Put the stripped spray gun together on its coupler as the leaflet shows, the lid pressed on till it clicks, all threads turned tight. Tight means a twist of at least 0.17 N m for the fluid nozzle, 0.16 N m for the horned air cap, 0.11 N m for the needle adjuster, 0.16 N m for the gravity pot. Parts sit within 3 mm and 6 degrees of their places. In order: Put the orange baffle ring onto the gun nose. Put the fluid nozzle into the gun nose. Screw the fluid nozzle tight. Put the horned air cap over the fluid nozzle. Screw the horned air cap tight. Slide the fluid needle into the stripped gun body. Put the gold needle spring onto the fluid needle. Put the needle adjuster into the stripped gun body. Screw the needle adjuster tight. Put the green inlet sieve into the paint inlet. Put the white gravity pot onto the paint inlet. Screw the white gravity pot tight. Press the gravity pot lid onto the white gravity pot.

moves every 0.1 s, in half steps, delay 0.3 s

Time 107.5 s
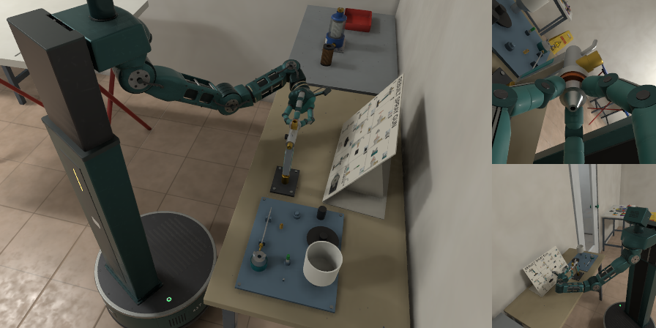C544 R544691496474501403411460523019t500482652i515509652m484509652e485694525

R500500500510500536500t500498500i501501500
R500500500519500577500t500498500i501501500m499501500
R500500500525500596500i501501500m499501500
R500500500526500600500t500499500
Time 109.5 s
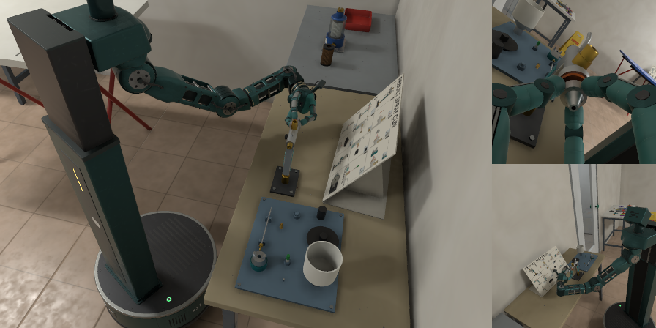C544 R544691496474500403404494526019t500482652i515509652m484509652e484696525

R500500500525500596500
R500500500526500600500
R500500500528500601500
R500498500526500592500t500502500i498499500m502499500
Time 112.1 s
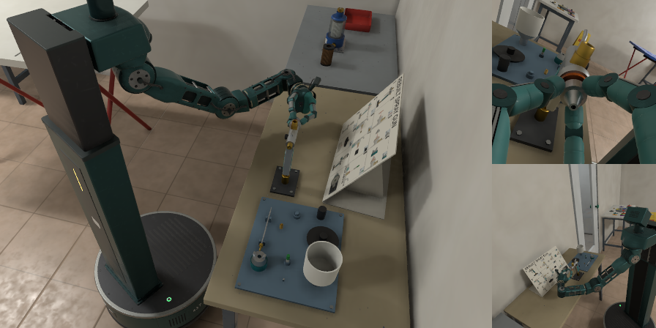C544 R544691496475500403403505525021t500481652i516509652m483510652e483696525

R500500500526500600500
R502498500529500599500
R500500500526500592500t500503500i498499500m503498500
R500498500518500558500t500505500i496498500m505497500
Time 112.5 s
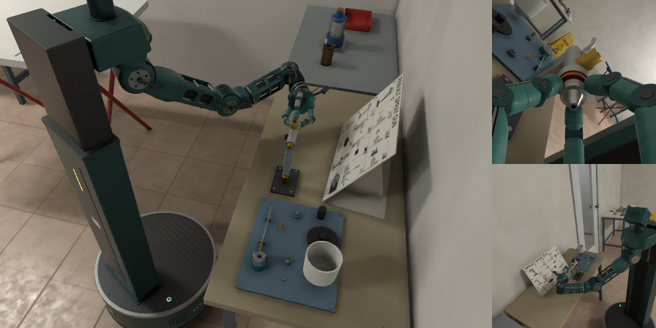C544 R544691496475499403415452522025t500479652i518510652m482510653e485694525

hold
R500498500502502502500t500501499i499499499m502499499
R500500498498502491500t500504498i496497498m506497497
R500500498489500459500t500507496i491495495m510494494
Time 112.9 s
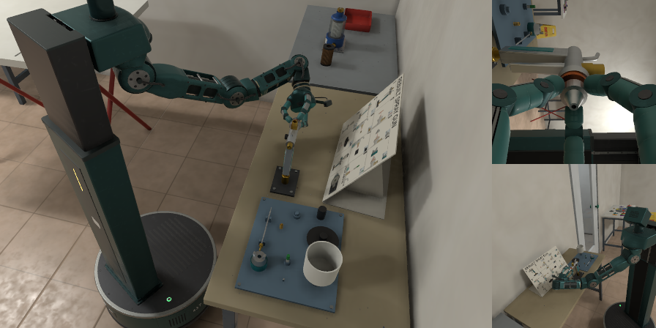C544 R544691496476500403451414513022t500481652i517510653m483510653e490686526

R500500500479500425500t500508497
R500500500474500406500t500506498i493496497m509495496
R500500500472500399500t500507497i492495496m509494495
R500500502471498401500t500508497i491495496m511494495
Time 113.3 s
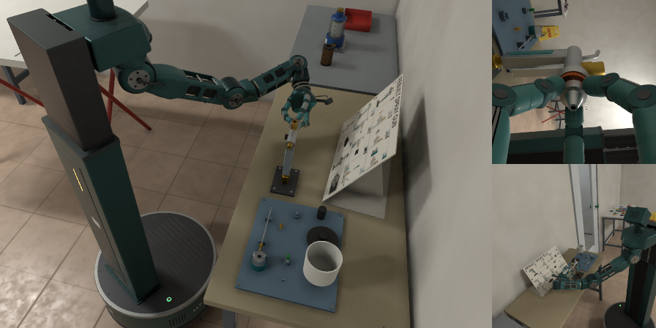C544 R544691496475500403437424516020t500482652i516509652m485509652e490687526

R500500500474498408500t500506498i493496497m509495496
R500500500482498442500t500502499i498499499m503498499
R500500500495500485500t500499500i501500500m499500500
R500500500510500536500t500498500i501501500m499501500
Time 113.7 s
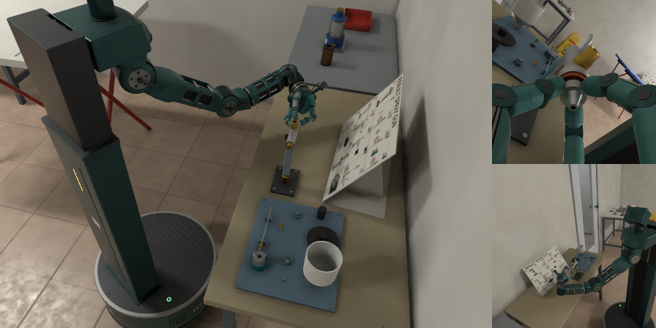C544 R544691496475500403404486525019t500482652i515509652m484509653e484695525

R500500500521502575500t500498500i502501500m498501500
R500500500525500596500t500498500
R500500500526500600500
R500500500529500599500m498501500
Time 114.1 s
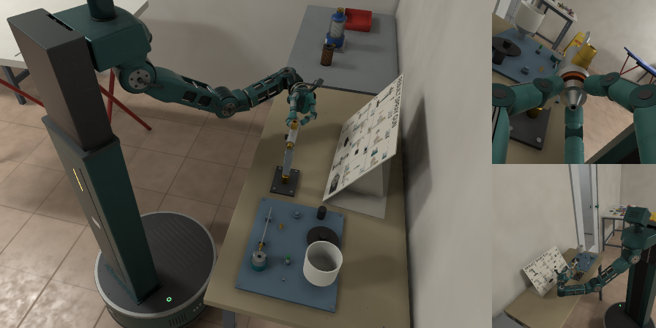C544 R544691496475500403404486525023t500480652i517510652m483510653e483696525

R500498500526500592500t500503500i498499500m504498499
R500498500518500558500t500505500i496498500m505497499
Rt500505500
Rt500500499i496498500m500500499
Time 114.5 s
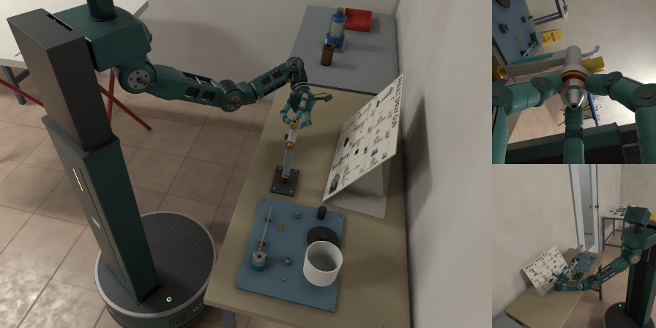C544 R544691496475499403431430518026t500478652i518510652m482511653e488690526

R500498500498500491500t500504498i496498498m505497498
R500500498489500459500t500508497i493496496m509495496
R500500500479500425500t500508497
R498500500474500406500
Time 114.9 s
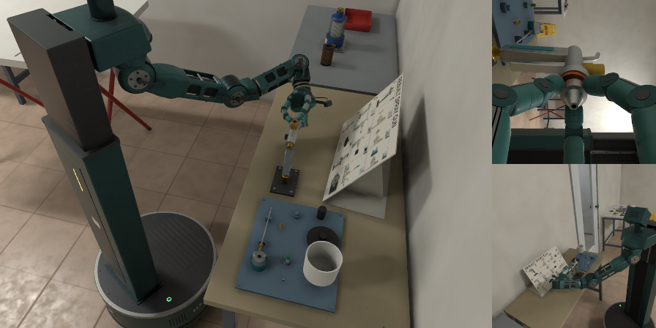C544 R544691496475500403452413513022t500480653i516509653m483510653e491685526

R498500500473500402500t500507497i492496496m509494495
R500500500471500401500t500508496i491495495m510494494
R500500500474500408500t500507497i493496496m508495496
R500500500483498440500t500502499i498499499m503498499
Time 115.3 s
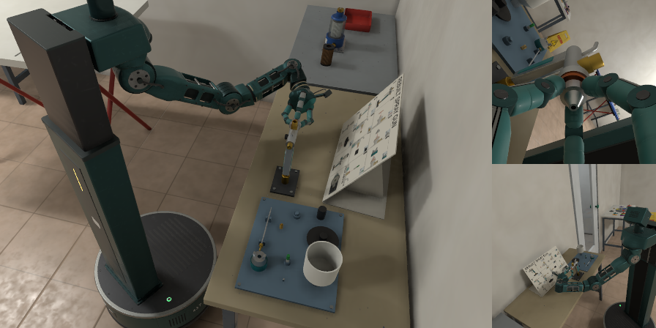C544 R544691496475500403415452522020t500481653i515509652m484509652e486692526

R500500500495498483500t500499500i501500500m500500501
R500500500508500536500t500498500i501501500m499501500
R500500500521502577500t500498500i502501500m498501500
R500500500525500596500t500498500i502501500m498501499
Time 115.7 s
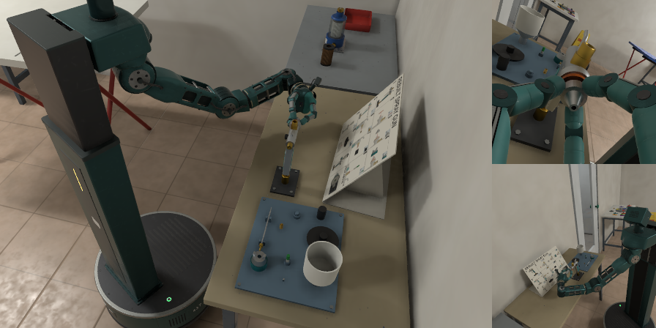C544 R544691496475500403403504525021t500481652i516509652m484509653e483696525

R500500500526500600500
R500500500529500599500m499501500
R500498500528500592500t500503500i498499500m502499500
R500498500518500558500t500505500i496498500m504498500
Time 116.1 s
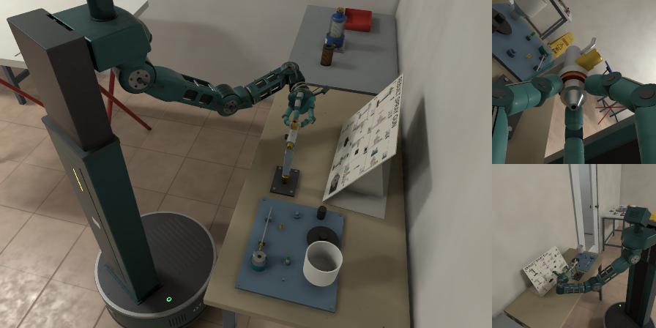C544 R544691496475499403415452522026t500478653i518510652m482510652e485694525

Rt500505500
Rt500501500i496498500m501500500
R500498500498500491500t500503498i496498498m504498498
R500500498489500459500t500507497i493496496m508495496
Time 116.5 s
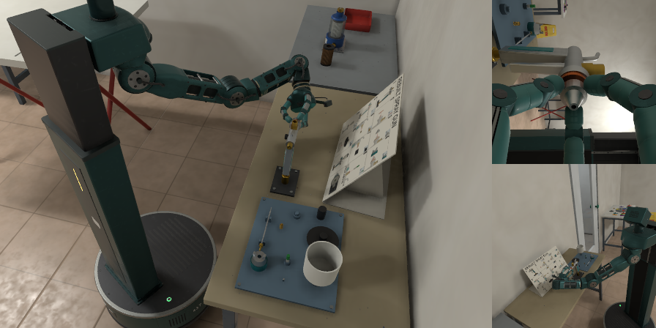C544 R544691496475500403452413513022t500481653i517510653m483510653e491685526

R500500500479500425500t500510495i490494494m512493494
R500500500474500406500t500509496
R500500500473500402500
R500500502471500401500
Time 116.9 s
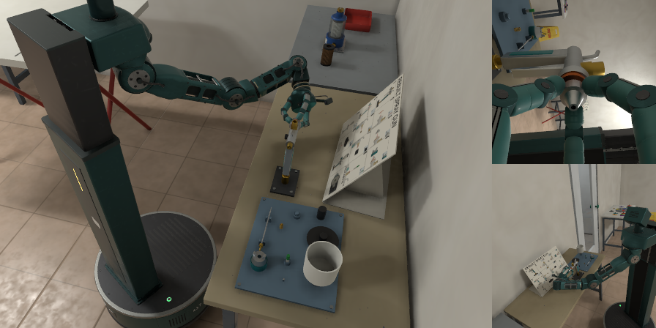C544 R544691496475500403437424516020t500482652i515509652m484509652e490687526

R500500500474498408500t500506497i493496496m508495496
R500500500483498440500t500502499i498499499m503498499
R500500500495498483500t500499500i501500500m499500500
R500500500510500536500t500499500m499501500
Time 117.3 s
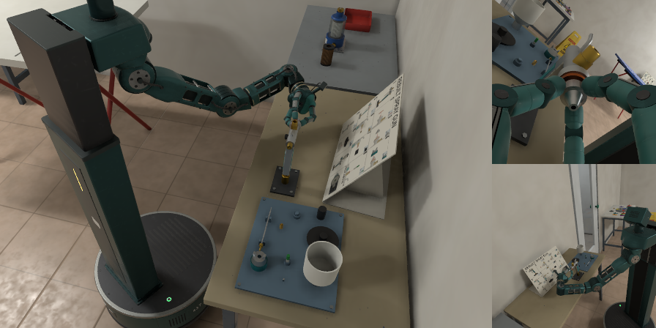C544 R544691496474500403404486526019t500482652i515509652m484509652e484695525

R500500500521502577500t500498500i501501500m499501500
R500498500525500596500t500498500i502501500m498501500
R500500500526500600500
R500500500528500601500
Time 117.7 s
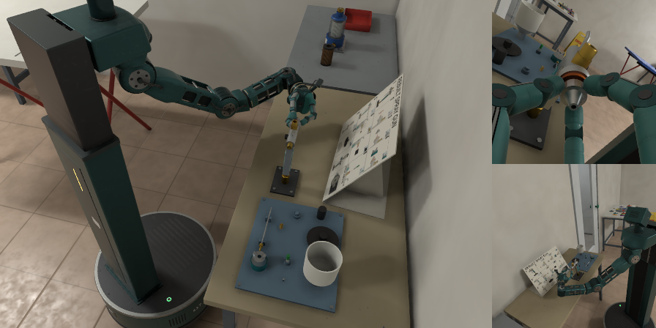C544 R544691496475500403404486525023t500480652i517510652m483510653e483697525

R500500500526500592500t500503500i498499500m503498500
R500498500518500558500t500505500i496498500m505497500
Rt500505500
Rt500500499i501501500m505497500
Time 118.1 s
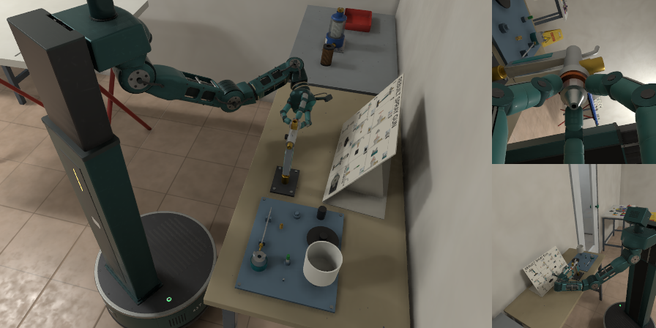C544 R544691496475499403438424517026t500479652i518510652m481511653e488690526

R500500500498500491500t500504498i496498498m504497498
R500500498489500459500t500507497i492495496m508495495
R500500498479500425500t500506498i493496497m506497496
R500500500474500406500t500506498m507496496
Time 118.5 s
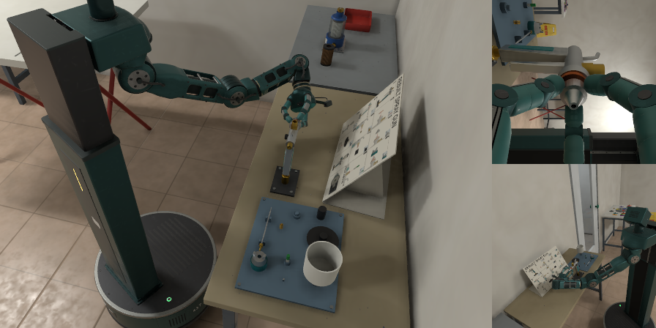C544 R544691496475500403452413513022t500480653i517510653m484509654e491685526

R500500500473500402500t500507497i493495496m508495495
R500500500471500401500t500508497i491495496m510494495
R500500500472498408500t500509496i491494495
R502500500483498440500i490494495m511493494
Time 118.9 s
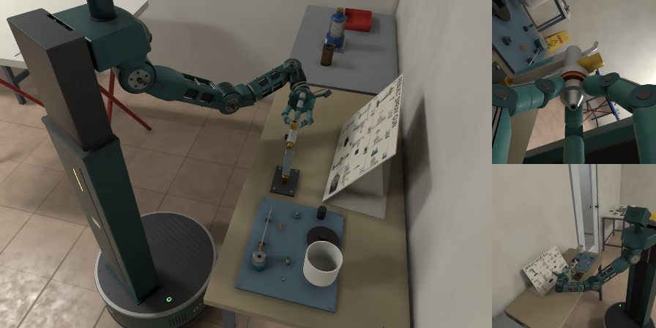C544 R544691496474500403415452522020t500482652i516509652m485509653e486692525

hold
hold
hold
hold
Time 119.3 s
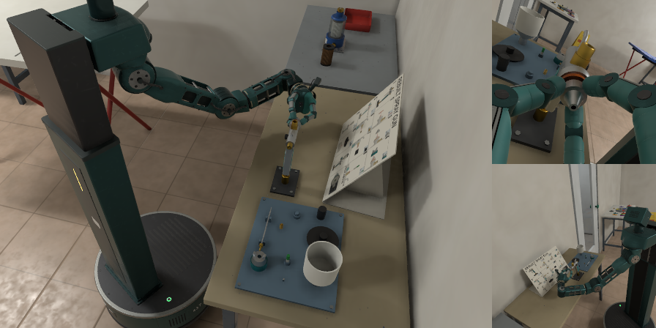C544 R544691496475500403403505525019t500482652i516509652m485509652e483697525

hold
Rt500504498i495497498m506496497
R500500500502500509500t500501500i499500500m501500500
R500500500511500541500t500499500i501500500m499500500
R500500500521500577500t500498500i501501500m499501500
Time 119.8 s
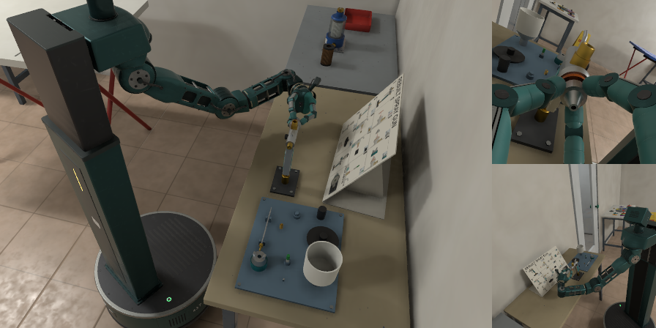C544 R544691496475500403403505525019t500482652i516509652m485509652e483697525

R500500500525502596500t500498499i502501499m498501499
R500500500527500598500
R500498500529500599500t500499500m499501500
R500498500528500592500t500502501i499499501m502499501
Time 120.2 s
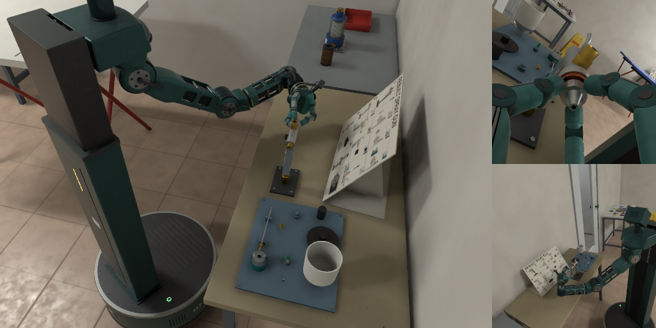C544 R544691496475500403404486525022t500481653i517510652m483510653e484696525

R500498500517502560500t500504500i495497501m503498500
Rt500505500i497498501m504497500
Rt500500499i496498500m501499500
R498500500499500492500t500503498i497498498m504498498
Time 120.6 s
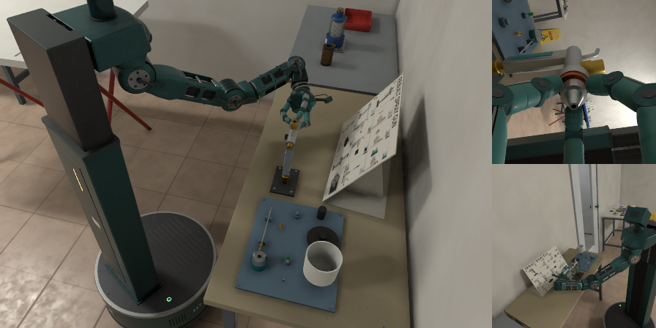C544 R544691496475499403443419515025t500479652i518511652m482510653e489687526

R498500500489500459500t500507497i493496496m508495496
R500500500479500423500t500511496i490494494m512493494
R500500500475500404500t500509497i491495495m510494495
R498500502472500399500i490494494m511493494
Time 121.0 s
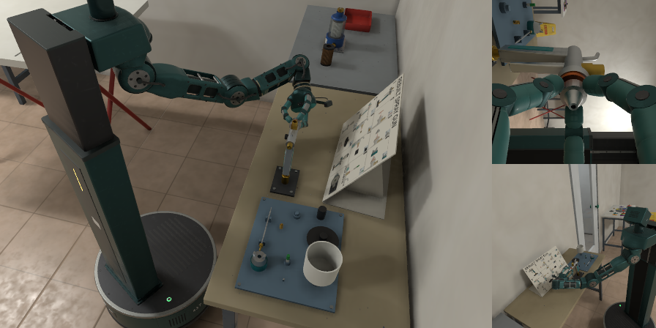C544 R544691496475500403451414513021t500480652i516509653m484509653e491685525

R498500502471500401500t500508496i490494495
R500500502472498408500t500507497i493496496m508495496
R500500502483498440500t500502499i498499499m503498499
R500500500493498482500t500499500i501500500m499500500
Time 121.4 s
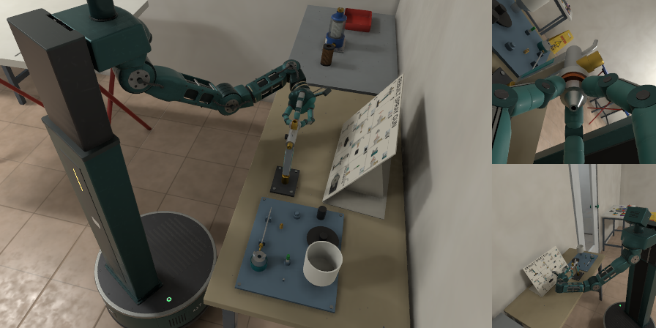C544 R544691496474501403411460524019t500482652i515509652m484509652e485694525

R500500500508500536500t500499500i501501500m499501500
R500500500519500577500t500498500i501501500m498501500
R500498500527500596500t500498500i502501500m498501500
R500498500529500599500
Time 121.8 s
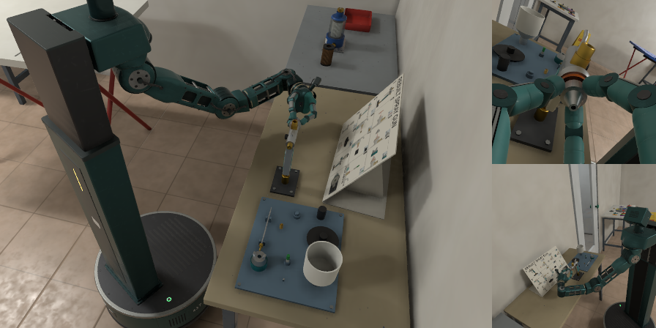C544 R544691496475500403403503525021t500481653i516509652m484509653e483697525

R500498500529500599500
R500500500526500594500t500503500i498499500m503498500
R502500500516500560500t500505500i496498500m505497500
Rt500505500
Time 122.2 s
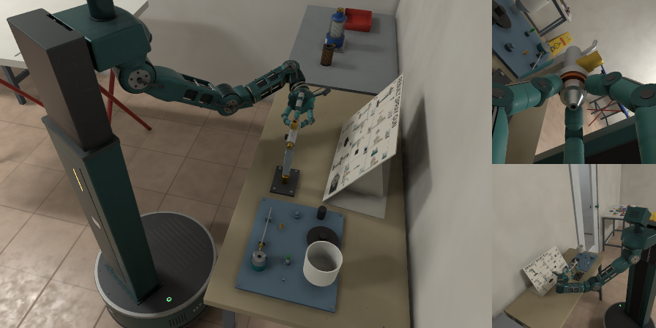C544 R544691496475500403420444521026t500478653i518510652m482511653e486692525

Rt500500499i496498500m501499499
R500498498499502492500t500503498i496498498m506497497
R500498498489500459500t500507497i493496496m510494495
R500500500479500423500
